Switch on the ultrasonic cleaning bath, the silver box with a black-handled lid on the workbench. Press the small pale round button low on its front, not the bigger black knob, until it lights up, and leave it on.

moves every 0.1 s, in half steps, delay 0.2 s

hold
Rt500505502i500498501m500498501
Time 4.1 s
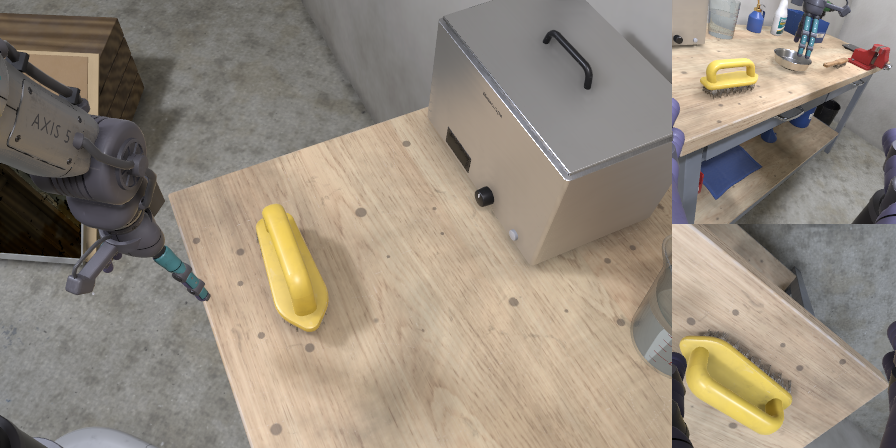C557 R452628318500600500408500538084t500450596i508549597m492549597e442538291 L376616373587507451453480414083t500550596i508451597m492451597e304578368

Rt500521507i500487505m500487505
Rt500543505i500472507m500472507
Rt500559495i500465505m500465505
Rt500557483i500468501m500468501
hold
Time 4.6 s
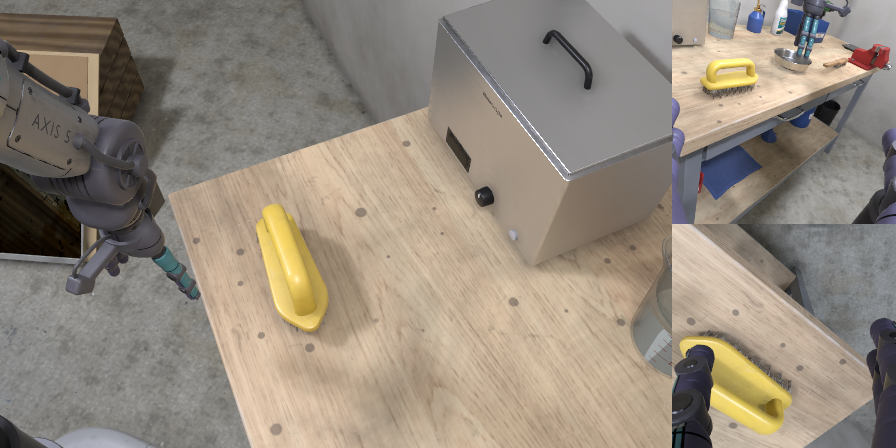C557 R452628318500600500408500538043t500479603i508533603m492533603e442538291 L376616373587507451453480414083t500550596i508451597m492451597e304578368

Rt500515491i500494500m500494500
Rt500505497i500495499m500495499
Rt500503498i500486493m500486493
Rt500495500i500489482m500489482
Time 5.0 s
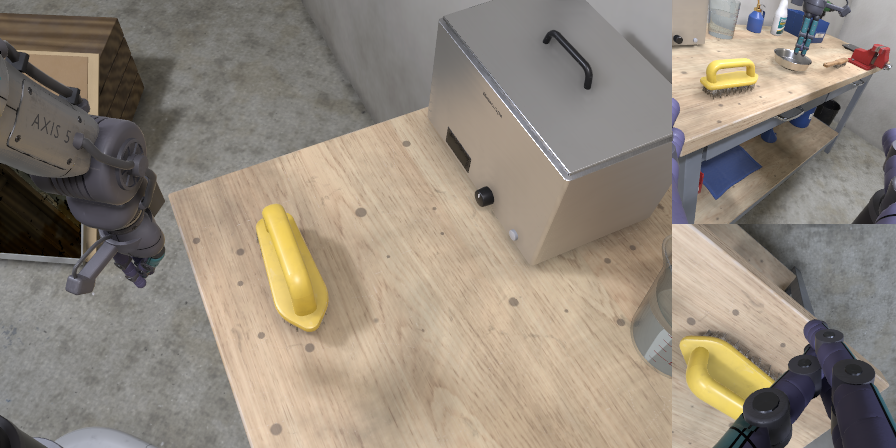C557 R452628318500600500408500538000t500514595i508515604m492515604e442538291 L376616373587507451453480414083t500550596i508451597m492451597e304578368

Rt500489501i500492471m500492471
Rt500488501i500499473m500499473
Ri500502485m500502485
Rt500487507i500501489m500501489
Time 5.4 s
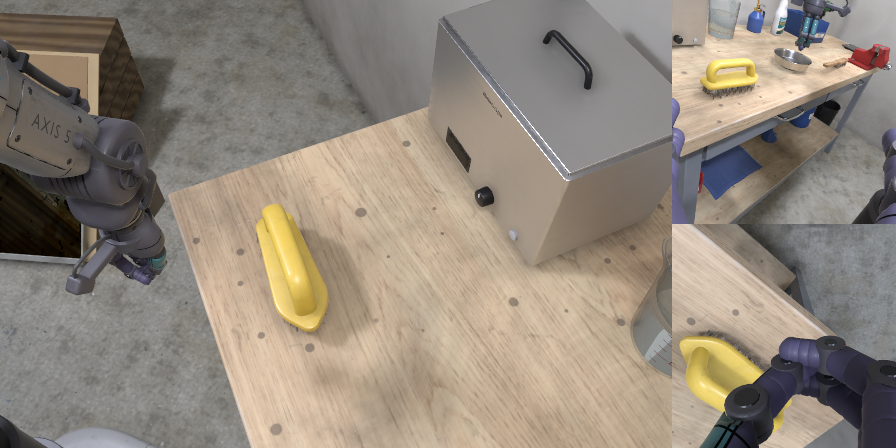C557 R452628318500600500408500538000t500515589i508506583m492506583e442538291 L376616373587507451453480414083t500550596i508451597m492451597e304578368

hold
Rt500496502
R500504500t500497501i500501499m500501499 L500504500
R500516500e500516500 L500516500e500516500
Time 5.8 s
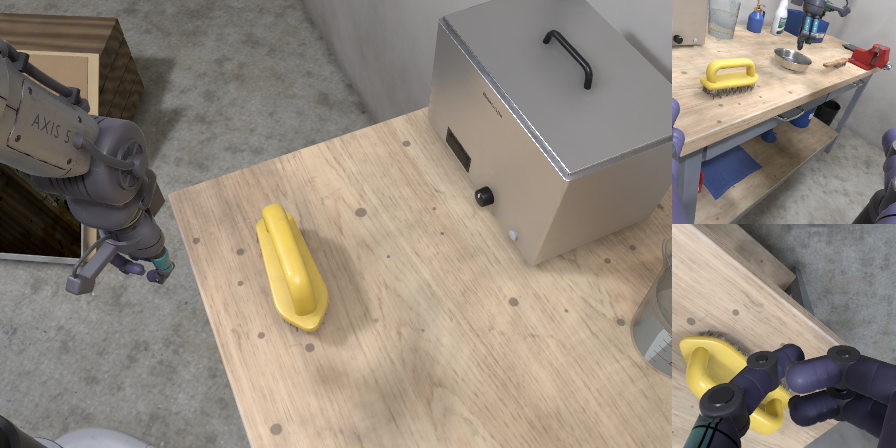C557 R452628318500600500408500538000t500502596i508507572m492507572e442538291 L376616373587507451453480414083t500550596i508451597m492451597e304578368

R500532500e500534498 L500532500e500534500
R500544498e500544502 L500544500e500544500
R500550500e502544510 L500550500e502546502
R500548500e502544508 L500548500e502544502
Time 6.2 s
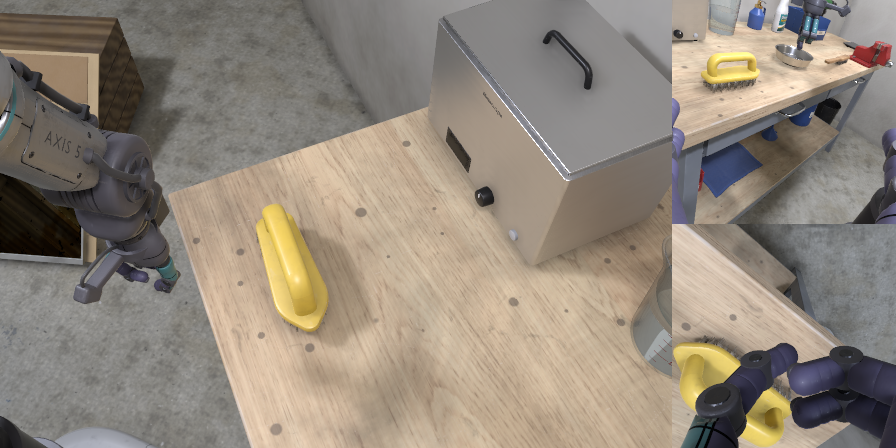C557 R452636318500600500408500538000t500500596i508507572m492507572e442544291 L376624373587507451453480414083t500550596i508451597m492451597e304584368

R500542500e500542500 L500542500e500542500
R500540498e500542498 L500540498e500542500
R500542498e500542500 L500540498e500542500
R500540500e500542500 L500540500e500542500
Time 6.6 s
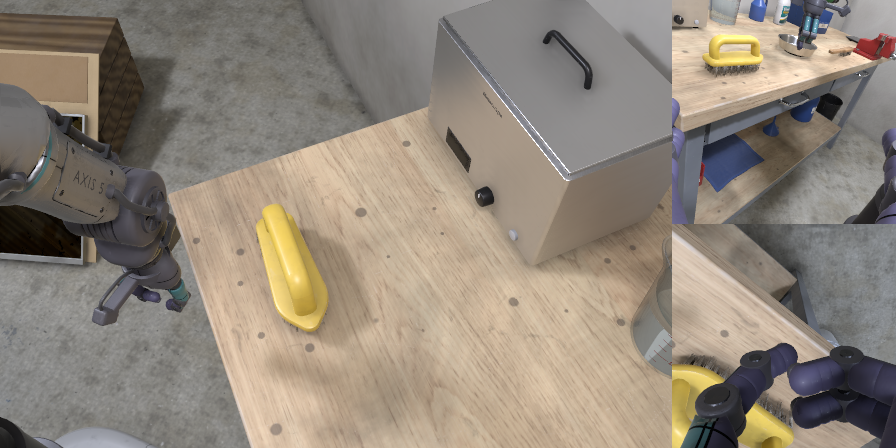C557 R452646318500600500408500538000t500500596i508507572m492507572e442553292 L376634372587507451453480414083t500550596i508451597m492451597e304594368

R500538500e500540496 L500538500e500540500
R500528500e496538488 L500528500e498534496
R500514500e496522488 L500514500e496520496
hold
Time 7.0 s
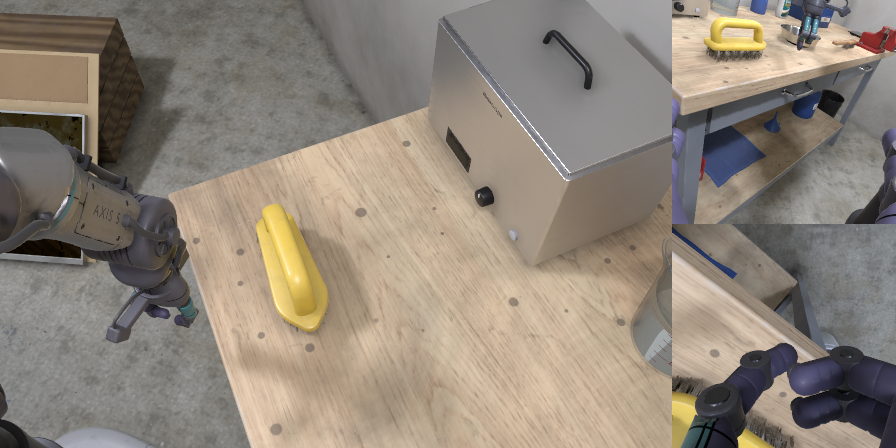C557 R452653318500600500408500539000t500500596i508507572m492507572e442562291 L376641373587507451453480414083t500550596i508451597m492451597e304602368

hold
hold
hold
R514492498500488492500
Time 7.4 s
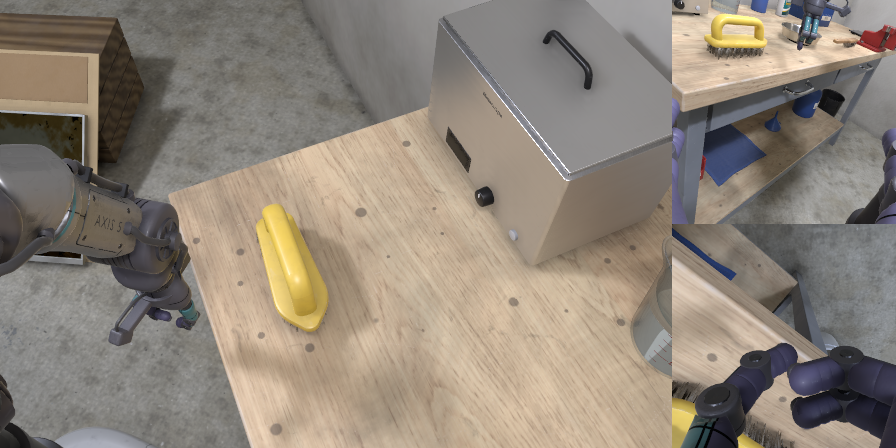C557 R452653318500600500408500538000t500500596i508507572m492507572e442563291 L376641373587507451453480414083t500550596i508451597m492451597e304603367

R530482495500474484500e464488509
R546474495497460476500e441484524
R560468494495450472500e441488526
R566466494491446470500e458494517
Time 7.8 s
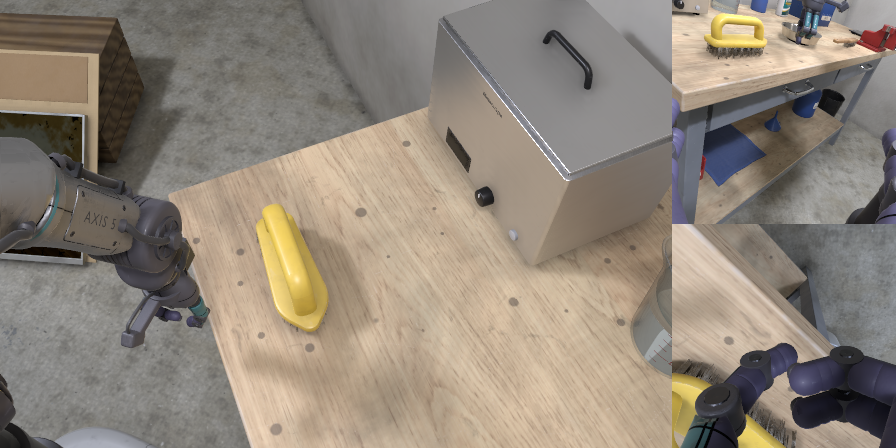C557 R458650317511599500403511522000t500500596i508507572m492507572e435561293 L376641373587507451453480414083t500550596i508451597m492451597e304603368

R570468494489444470500e478498509
R570474498487444470500
R570478502485446470500
R570484506483446470500
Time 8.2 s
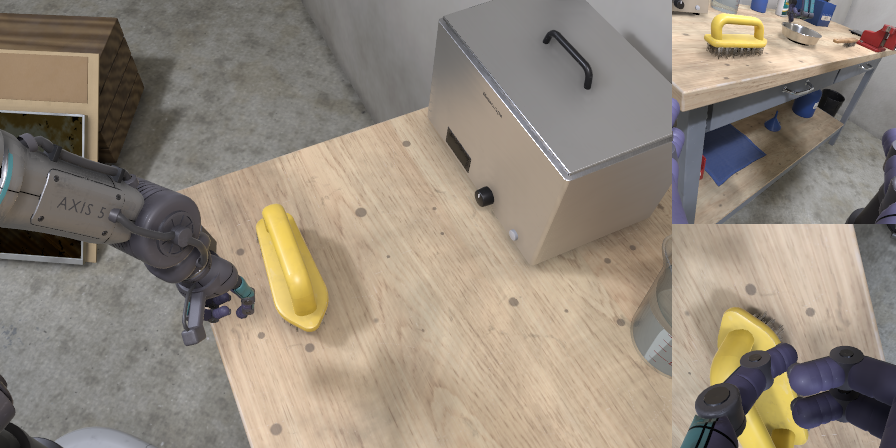C557 R473643317532595502407532481000t500500596i508507572m492507572e430560295 L376641373587507451453480414083t500550596i508451597m492451597e304603367

R572490510481446473500
R574498516479446473500
R575504520479448473500
R575512526477448473500
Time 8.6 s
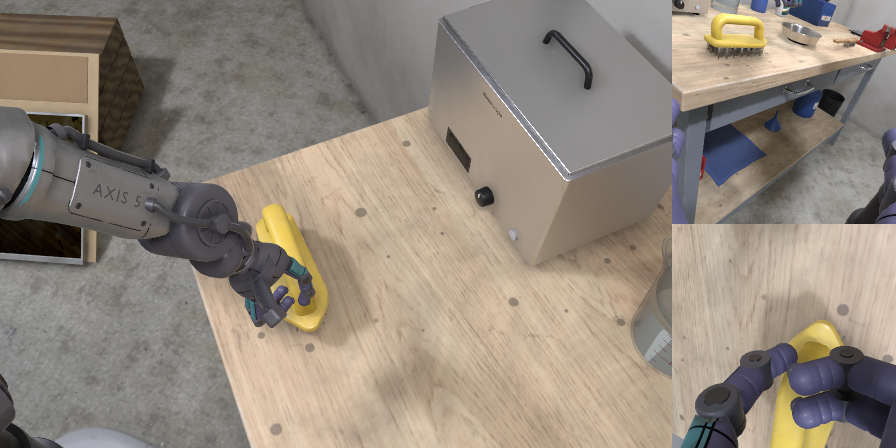C557 R489641319550586506431543442000t500500596i508507572m492507572e434563300 L376641373587507451453480414083t500550596i508451597m492451597e304603367

R577518532475448473500
R579526538475448475500
R579532542475448475500e526578585
R579536544473450475500e522596589
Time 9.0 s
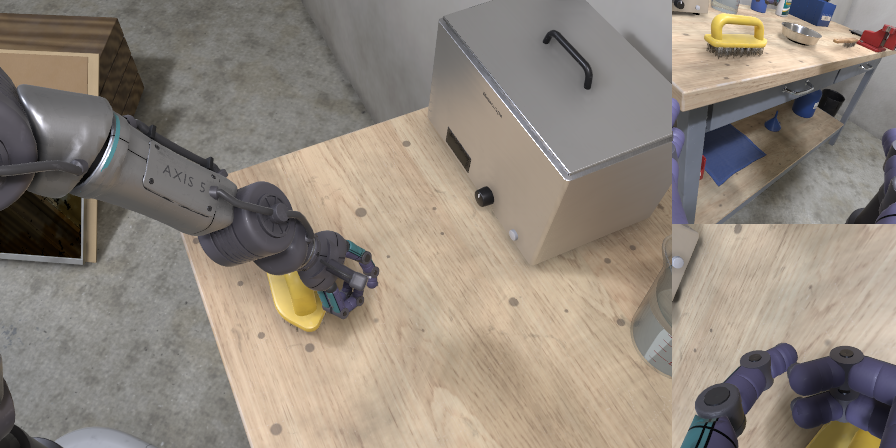C557 R506644326562577513469540414000t500500596i508507572m492507572e441572313 L376641373587507451453480414083t500550596i508451597m492451597e304603367

R577540550473450475500e524606575
R577542552473450475500e530616555
R577542552473450475500e533618535
R567538546475456477500e538602513
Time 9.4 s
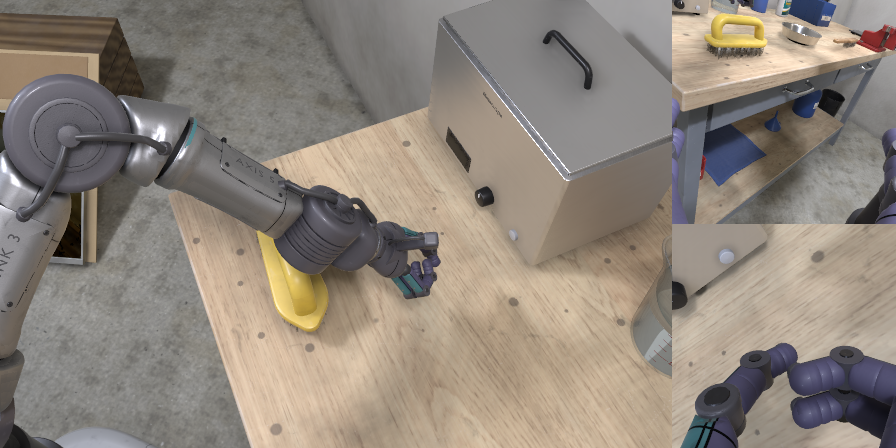C557 R526654338570567525515520403000t500500596i508507572m492507572e447594329 L376641373587507451453480414083t500550596i508451597m492451597e304603368

R557532540477464481500e536582497
R543524531484474484500e526568493
R531516521490482488500
R516508512494490494500
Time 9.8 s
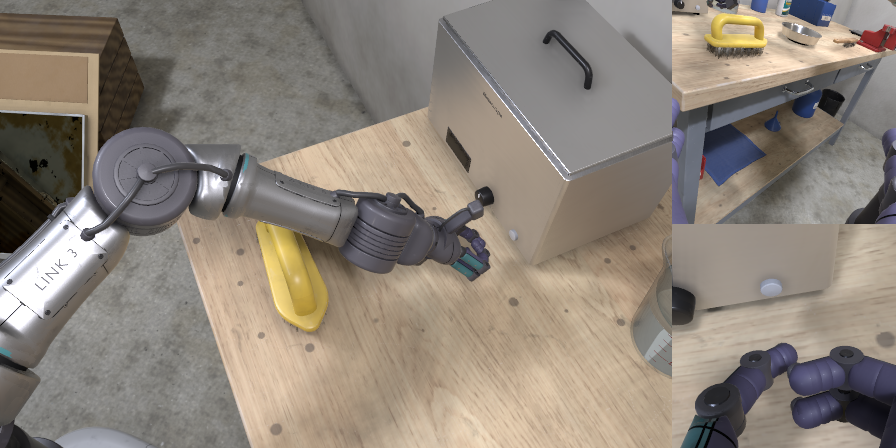C557 R536660345571563532539504408000t500500596i508507572m492507572e454613330 L376641373587507451453480414083t500550596i508451597m492451597e304603368

R504502504498496498500
R500498500
hold
R502500500
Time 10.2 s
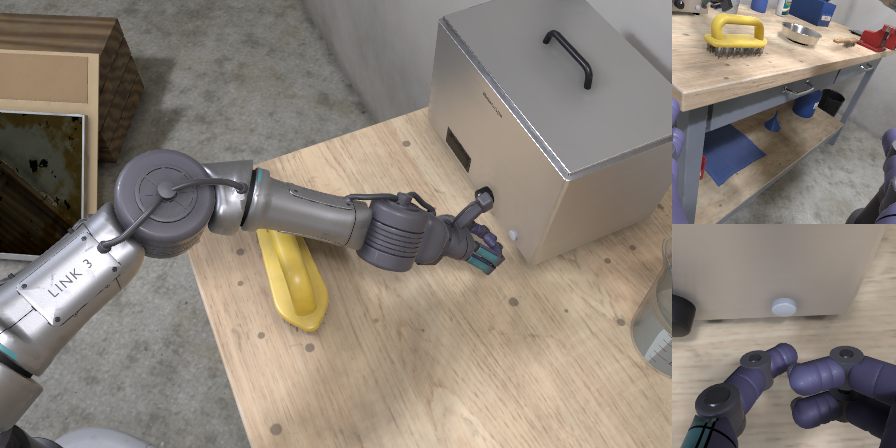C557 R538661347571562534543500410000t500500596i508507572m492507572e455616329 L376641373587507451453480414083t500550596i508451597m492451597e304603368

R508506504
R514512508
R516512510
R516508508500500498500
R514504506
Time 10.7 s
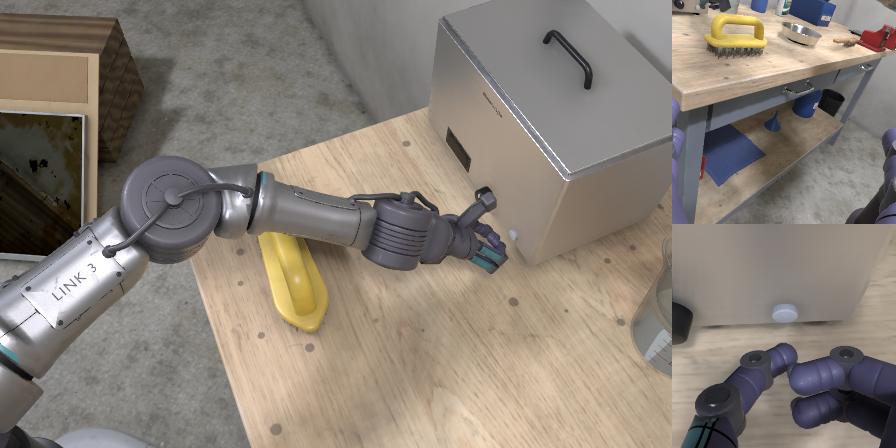C557 R540663348571562534543500410000t500500596i508507572m492507572e458618327 L376641373587507451453480414083t500550596i508451597m492451597e304603368

R512500506
R510498504
R508500502
hold
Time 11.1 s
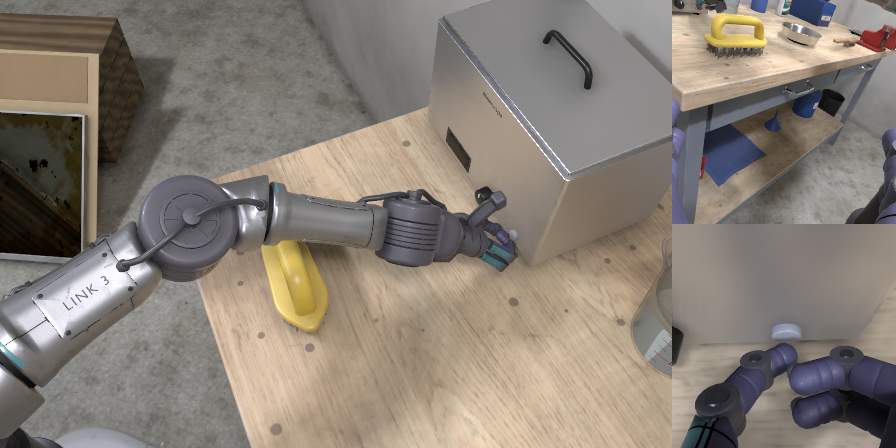C557 R543663350571561534543500410000t500500596i508507572m492507572e461620324 L376641373587507451453480414083t500550596i508451597m492451597e304603368

R502500500
hold
hold
R492500496
R480498491
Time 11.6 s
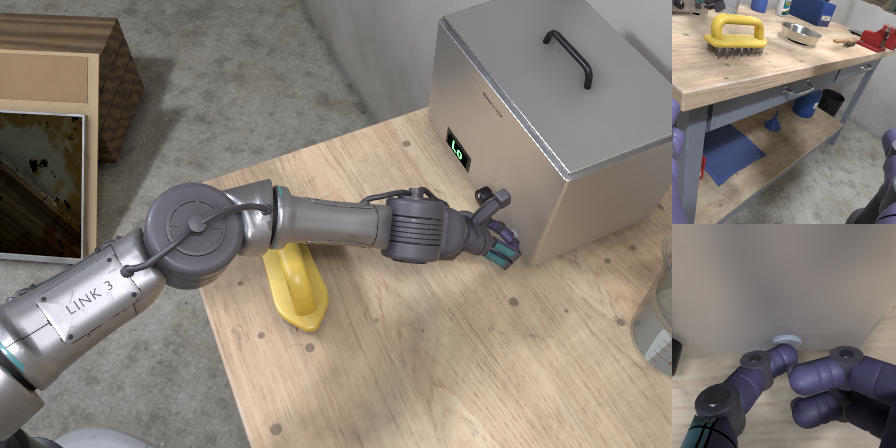C557 R544663350571561534543500410000t500500596i508507572m492507572e461621323 L376641373587507451453480414083t500550596i508451597m492451597e304603368

R464490485500500502500
R451478479
R437464472498500504500e437468544
R429450466496500506500e427468542
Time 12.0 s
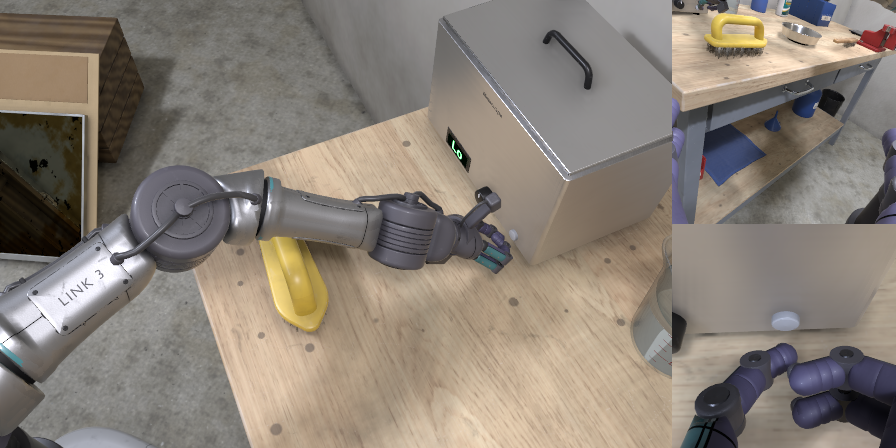C557 R537661347571562534543500410000t500500596i508507572m492507572e454615330 L376641373587507451453480414083t500550596i508451597m492451597e304603368

R427440466496502508500e429458532
R431440468496502508500e439450520
R443450474496500506500
R461464479498500504500
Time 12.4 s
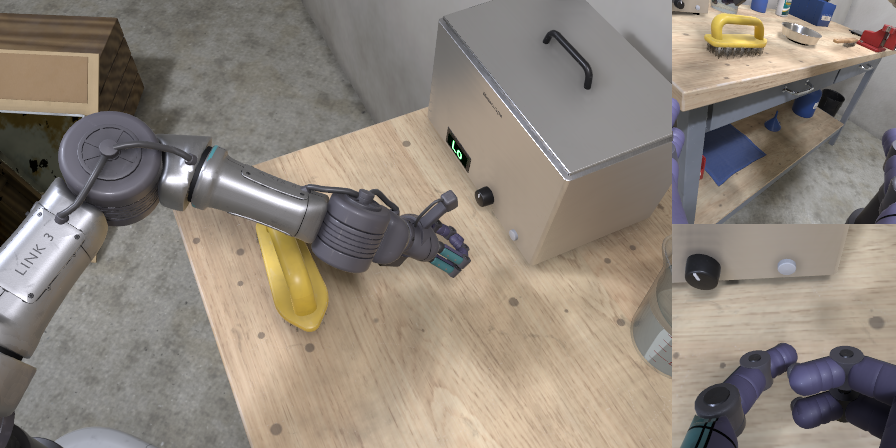C557 R523651341568566532543500410000t500500596i508507572m492507572e440606337 L376641373587507451453480414083t500550596i508451597m492451597e304603368

R480482489
hold
hold
hold
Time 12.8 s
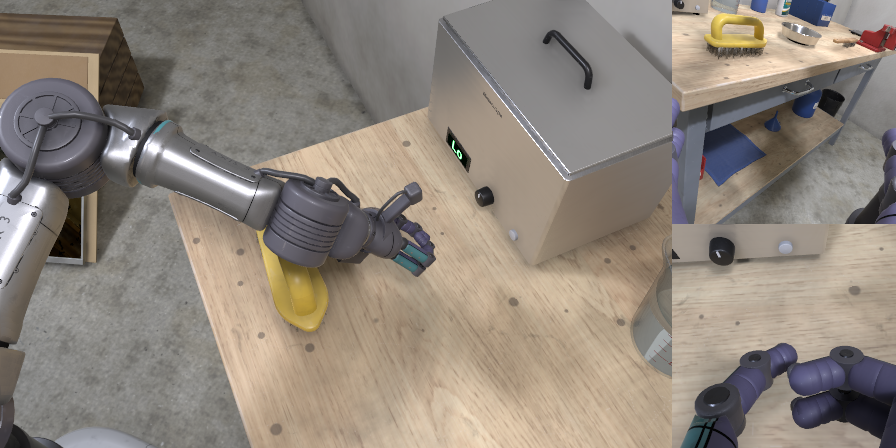C557 R516645338567568532543500410000t500500596i508507572m492507572e435602337 L376641373587507451453480414083t500550596i508451597m492451597e304603368

Rt500498501i500501502m500501502
Rt500486504i500506514m500506514
Rt500468504i500522524m500522524
Rt500457500i500533522m500533522
Rt500463496i500535511m500535511
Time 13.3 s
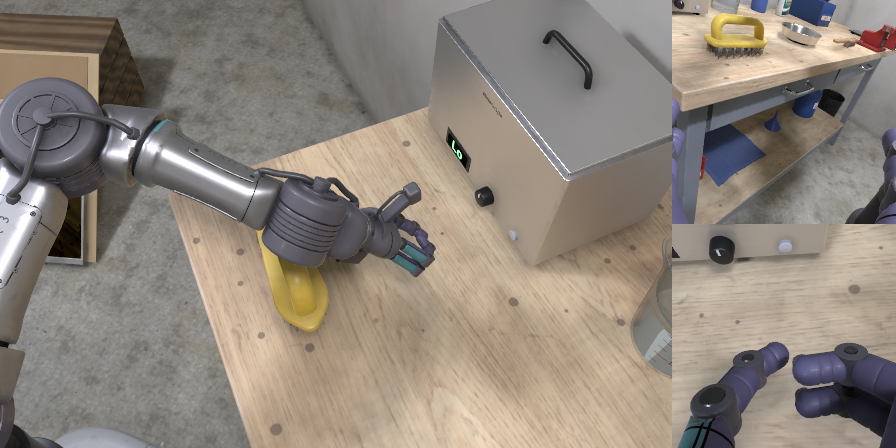C557 R516645338567568532543500410017t500487600i508514586m492514586e435602337 L376641373587507451453480414083t500550596i508451597m492451597e304603368

hold
hold
Ri500503499m500503499
hold
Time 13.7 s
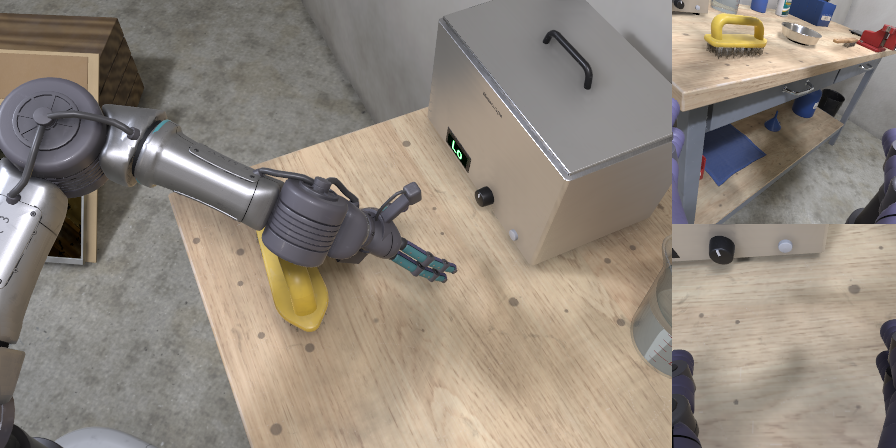C557 R516645338567568532543500410084t500450597i508549597m492549597e435602337 L376641373587507451453480414083t500550596i508451597m492451597e304603368

hold
hold
hold
hold
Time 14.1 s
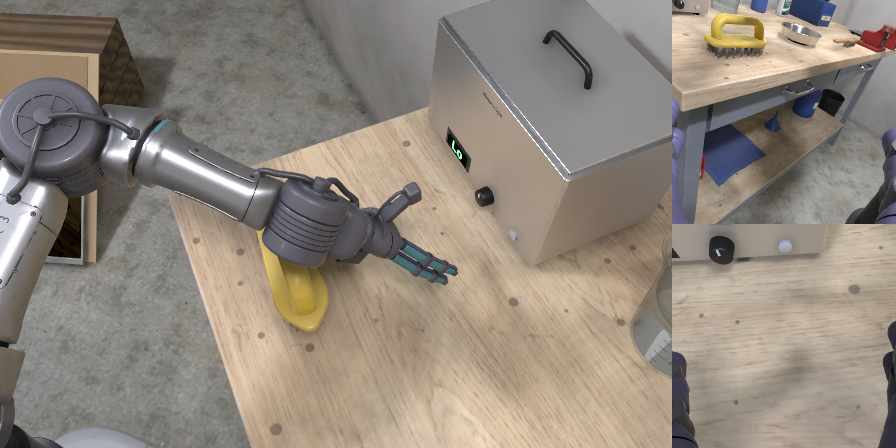C557 R516645338567568532543500410084t500450596i508549597m492549597e435602337 L376641373587507451453480414083t500550596i508451597m492451597e304603368

hold
hold
hold
hold
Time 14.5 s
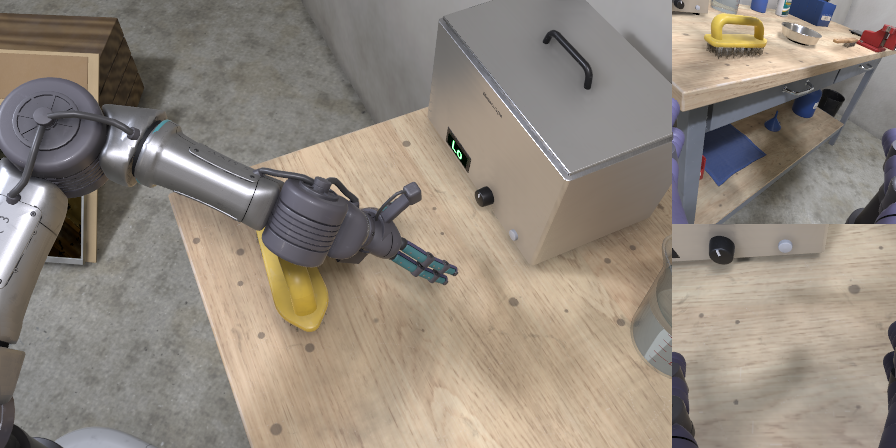C557 R516645338567568532543500410084t500450596i508549597m492549597e435602337 L376641373587507451453480414083t500550596i508451597m492451597e304603368

hold
hold
hold
hold
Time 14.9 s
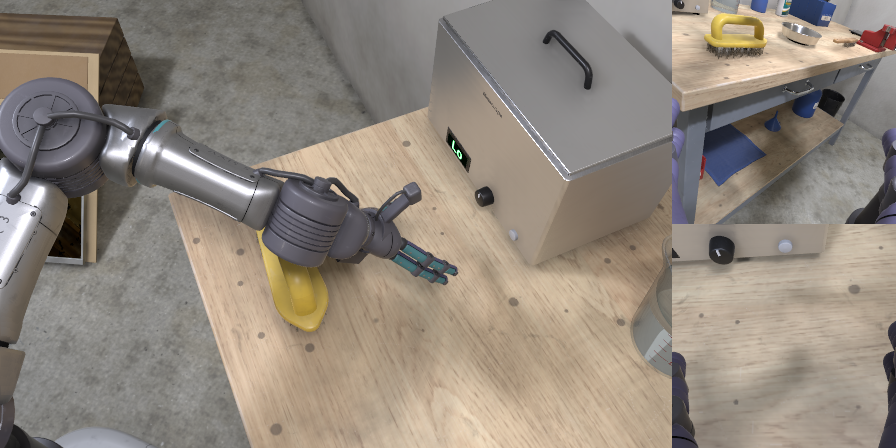C557 R516645338567568532543500410084t500450596i508549597m492549597e435602337 L376641373587507451453480414083t500550596i508451597m492451597e304603368

hold
hold
hold
hold
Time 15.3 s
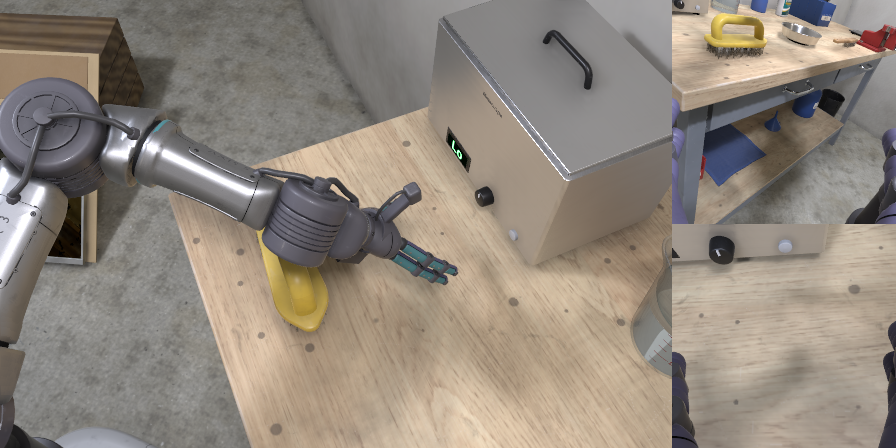C557 R516645338567568532543500410084t500450596i508549597m492549597e435602337 L376641373587507451453480414083t500550596i508451597m492451597e304603368

done
